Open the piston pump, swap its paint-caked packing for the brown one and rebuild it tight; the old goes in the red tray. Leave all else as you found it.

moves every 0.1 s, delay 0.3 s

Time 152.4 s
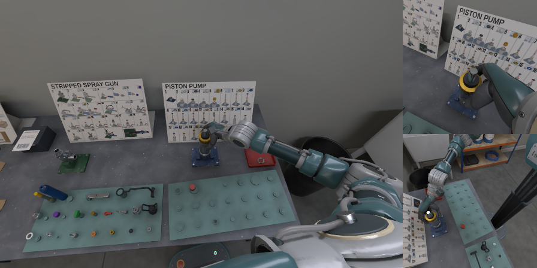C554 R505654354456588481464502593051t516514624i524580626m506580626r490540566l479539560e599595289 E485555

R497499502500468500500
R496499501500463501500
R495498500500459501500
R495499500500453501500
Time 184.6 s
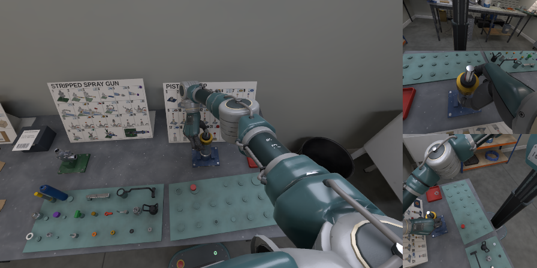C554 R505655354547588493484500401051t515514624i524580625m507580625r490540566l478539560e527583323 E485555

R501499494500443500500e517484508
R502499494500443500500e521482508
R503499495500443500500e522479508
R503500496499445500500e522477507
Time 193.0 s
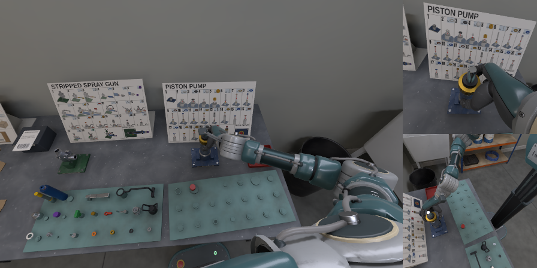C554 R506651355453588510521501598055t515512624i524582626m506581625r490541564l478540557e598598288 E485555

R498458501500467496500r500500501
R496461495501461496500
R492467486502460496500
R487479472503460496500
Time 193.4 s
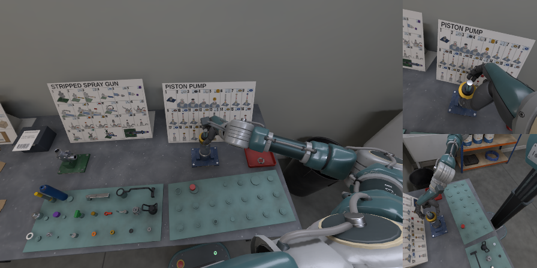C554 R506638355455589498497501600055t515512624i524581626m506581625r490541566l479539560e603584293 E485555

R482491459504460495500
R480503452505461495500e495496509
R480511452505462495500
R483523458504467496500
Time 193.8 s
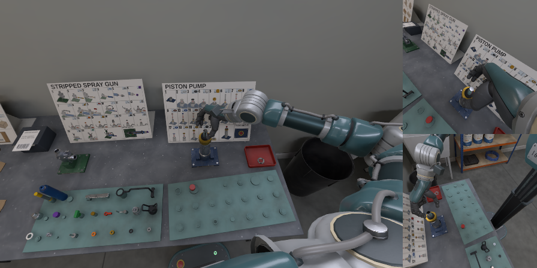C554 R502626345469593479442499581054t515512624i524581626m506581625r490541566l479539560e605575297 E485555

R486534465504473497500
R490543473503480498500
R492547479503485499500
R493549482503487499500
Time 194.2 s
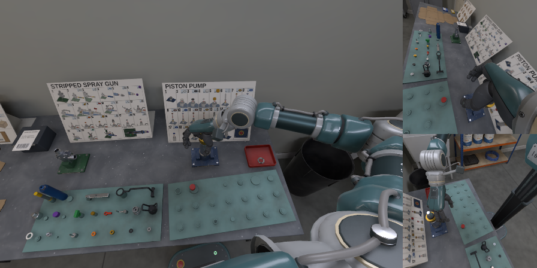C554 R496633327488596474409500542054t515512624i524581626m506581625r490541566l479539560e600578301 E485555

R494549483503488499500
R495544486503490499500
R496538489502493500500
R498532493502496500500
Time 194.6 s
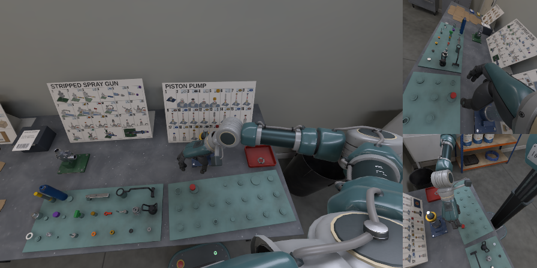C554 R493653319495597477402500520054t515512624i524581626m506581625r490541566l479539560e594588301 E485555

R499528496501498500500e492509499
R499523498
R499518498
R500512498
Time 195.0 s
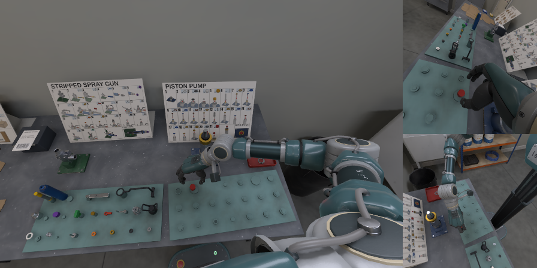C554 R492670315498598479401500511054t515512624i524581626m506581625r490541566l479539560e590594301 E485555

R500506499
R499503499
hold
hold
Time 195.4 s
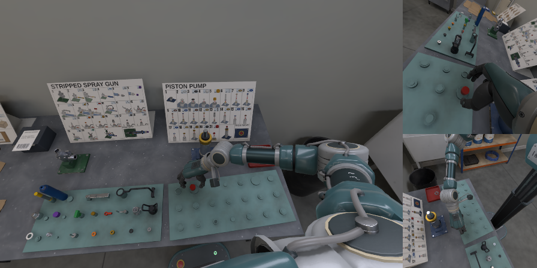C554 R492677315498598479401500510054t515512624i524581626m506581625r490541566l479539560e588597300 E485555

hold
R499505499t500505500i500495499m500495500
R499511500
R499511499t500505500i500495500m500495500
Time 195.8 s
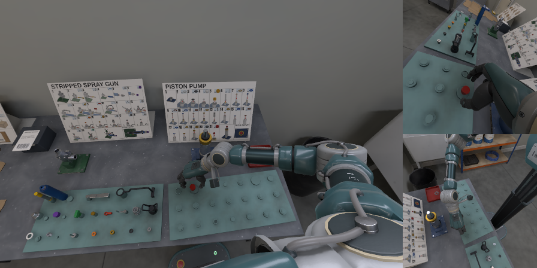C554 R492677315498598479401500510054t515512624i524581626m506581625r490541566l479539560e588597300 E485555

R500509499t501505500m500499500r500500499l500500499
R499507499t501515498i499493500m500494499r500500497l500500498
R499505499t500502500i500499500m500499500r500499500l500500499
R499503499t500497500i500501500r500500501l500500501
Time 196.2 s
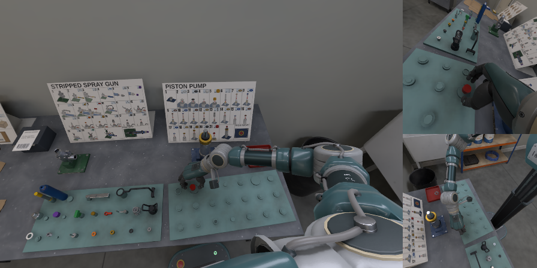C554 R492682315498598479401500510043t515518624i524576625m506576625r490541566l479539560e586599299 E485555

hold
Rt499493501
R501502498t499494501
Rt500498500
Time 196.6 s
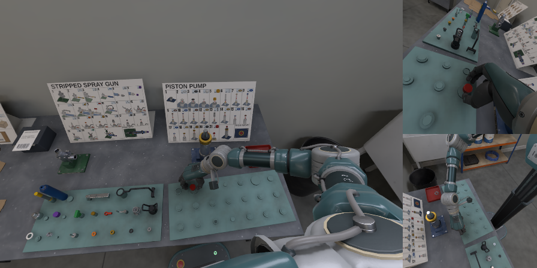C554 R492683316498598479401500511038t516522624i524575625m506575625r490540566l478539560e585600299 E485555

R499500499
Rt500501500
hold
Rt500503500i500497500m500498500
R499498499t500505500i500495500m500496500
R499496499t500501500i500495500m500496500
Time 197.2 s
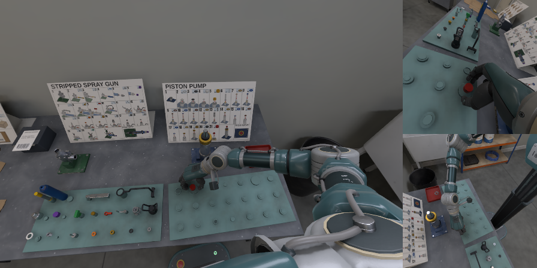C554 R492684316498598479401500510042t515518624i524574625m506574625r490540566l478539560e585600299 E485555

Rt500499500i500495500m500496500
Ri500495500m500496500
Ri500495500m500496500
Ri500495500m500496500
Ri500495500m500496500
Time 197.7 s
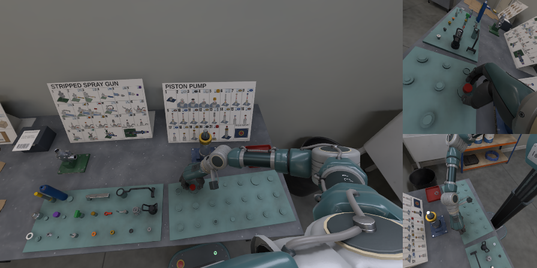C554 R492683316498598479401500510035t515519624i524568625m506570625r490540566l478539560e586600299 E485555

Ri500495500m500496500
Ri500495500m500496500
Ri500495500m500496500
Ri500495500m500501500
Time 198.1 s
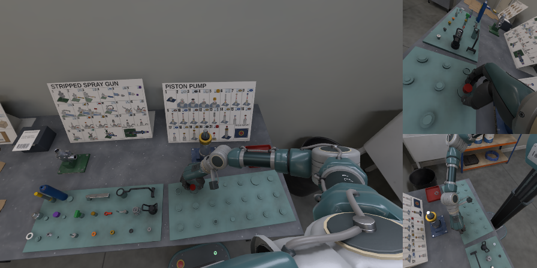C554 R492683316498598479401500510031t515518624i524562625m506565625r490540566l478539560e586600299 E485555

Ri500494500m500501500
Ri500494500
Rt500505500i500498499m500499500
Rt501516498i499495498m500493498r500500498l501500498
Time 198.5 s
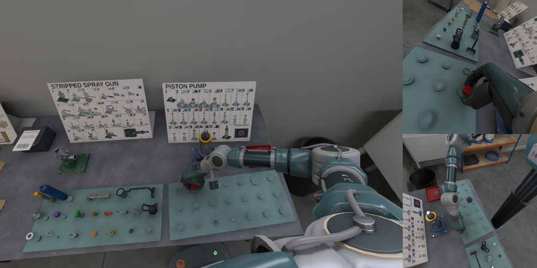C554 R492683316498598479401500510026t515518624i524556626m506563625r490540566l478539560e586600299 E485555

R499499499t502527493i497491495m499488495r500500497
R500494498t503526492i497487494m499486494r500500497l501500497
R500488498t501520494i498492497m499486495r500500497l501500497
R499478499t500515496i499497500r500500497
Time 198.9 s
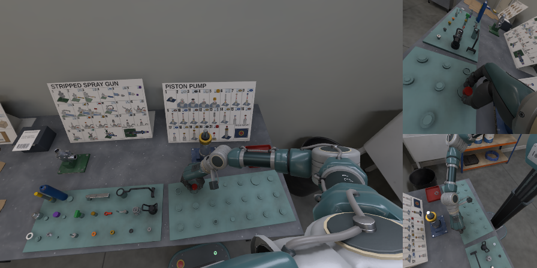C554 R492683316498598479401500511015t515526624i524551625m506561625r490540565l479539559e586600299 E485555

R499470500t499514496m500485494r500500497l501500498
R499461500t499516495i499496499m500483493r500500497l500500498
R498453499t499517495l500500498
R498449499t499519494i500495499m498482492r500501497l500500498e512477507
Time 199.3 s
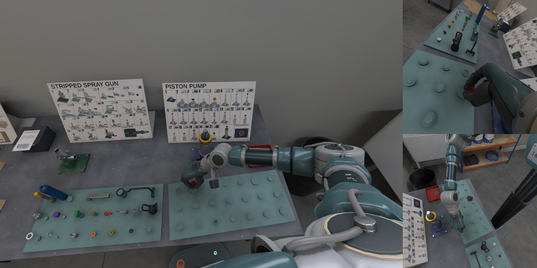C554 R492676315498598479401500510006t517532623i522545623m506561626r490540561l479539556e589596300 E485555

R499449499t502519493i498492496m499494498l500501498
R499449500t503520492i497490495m500495499
R499459500t500498503i501504501m501504505r499499508l500500507
R499479499t500498503i501504501
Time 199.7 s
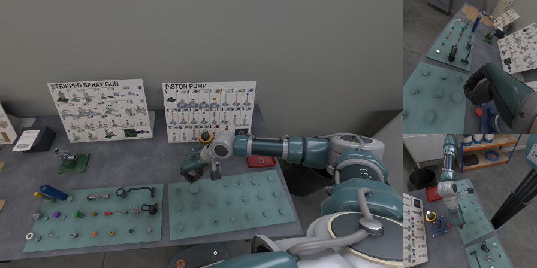C554 R492656316498598480401500510000t515539621i523546624m505546620r491541558l479539553e593587303 E485555

Rt500501502r500500507
Rt500504500m500502501
R499500499i500499500m500499500
Rt501514494i498493497m499493496r500500498l500500498
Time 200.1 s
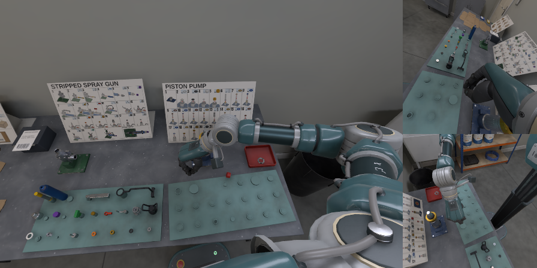C554 R492643316498598479401500510000t515538624i524550625m506549625r490540565l479539559e595583304 E485555

Rt501513495m499494497r500500497l501500497
Rt500504499i499498499m500499499
Rt500501500m501500500r500500497l501500497
Ri500498500r500500497
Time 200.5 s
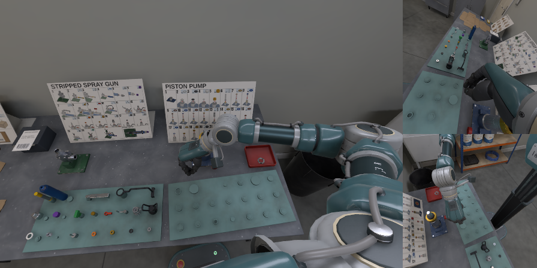C554 R492643316498598479401500510000t515542623i523550625m506549624r490540565l479539558e595583304 E485555

Rl500501498
Rt500503499r499501499
hold
hold
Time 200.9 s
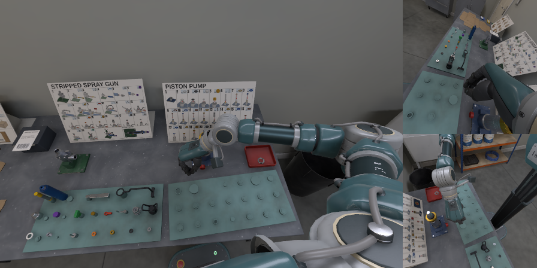C554 R492643316498598479401500510000t515541624i524550626m506550625r490540561l479539555e595583304 E485555

hold
hold
hold
hold
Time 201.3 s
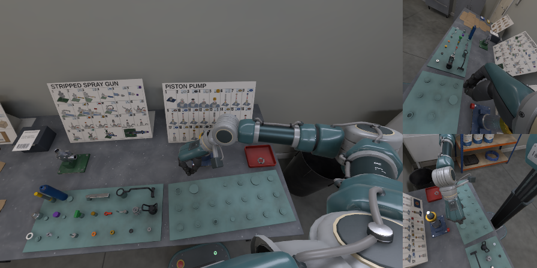C554 R492643316498598479401500510000t515541624i524550626m507550625r490541560l479540554e595583304 E485555

hold
hold
hold
hold
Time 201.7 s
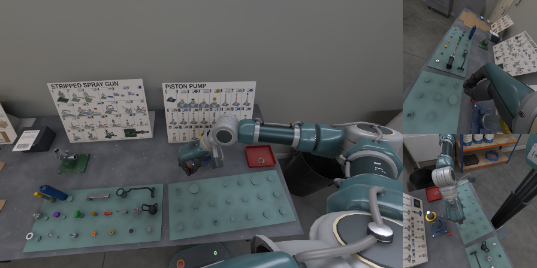C554 R492643316498598479401500510000t515541624i524550626m507550625r490541560l479540554e595583304 E485555

hold
hold
hold
hold
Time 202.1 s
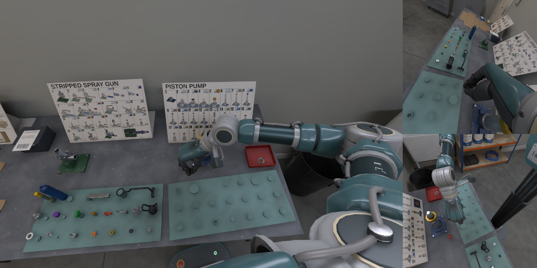C554 R492643316498598479401500510000t515541624i524550626m507550625r490541560l479540554e595583304 E485555

hold
hold
hold
hold
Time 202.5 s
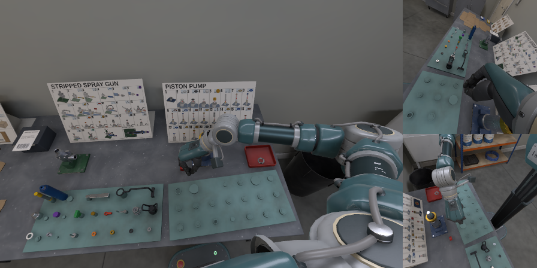C554 R492643316498598479401500510000t515541624i524550626m507550625r490541560l479540554e595583304 E485555

hold
Rt500502499i500501500
Rt499490502i501512502m499493492
Rt500475503i498536503m498488476r500500502l500500501
Rt498462502i495544501m499491461r500499503l501499502
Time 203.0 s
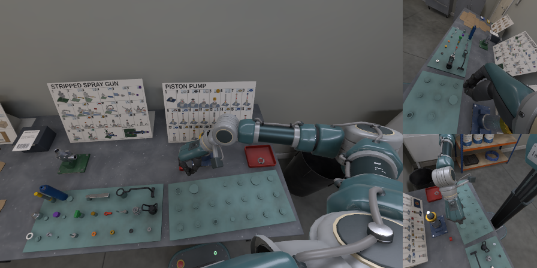C554 R492643316498598479401500510000t515541624i524550626m507550625r490541560l479540554e595583304 E485555

Rt500457497i493538497m501499463r500498503l500499504
Ri495524495m501504478r500499503l500499504
Ri495511496m501503491l500500502
Rm500502497l500500501
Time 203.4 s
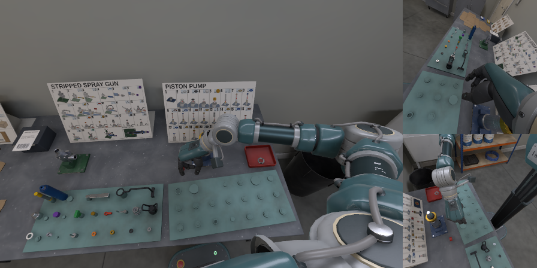C554 R492643316498598479401500510038t514511627i521589628m505538591r490540563l479540556e595583304 E485555

Rm500502497r500501501
R499499498t500509501i499490501
Rt500515501i500484502
R500498499t500515501i500484501
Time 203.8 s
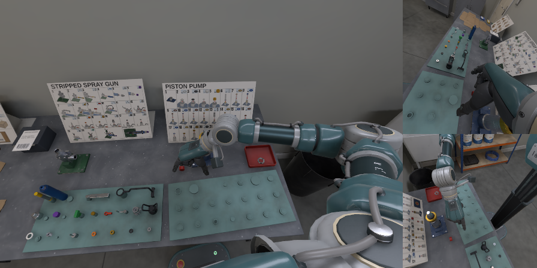C554 R492643316498598479401500510070t515489623i515605624m506542576r490539565l478539559e595583304 E485555

Rt500512500i500487500
Rt500513500i500488500
R499500498t500513500i500489500
Rt500508500m500500499
